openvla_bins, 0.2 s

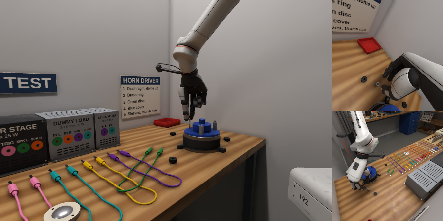R 97 24 827, 0 99 14, 33 -13 94, 22, tips 21 45 176, 34 88 178, 9 88 178, -14 57 94, -30 55 85. Base. Camera 1038, 0 -99 -14

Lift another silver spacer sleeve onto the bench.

144 107 107 129 95 123 41 128 128 128 128 128 128 128 128 128 128 128 128 128 128 128 128 128 128
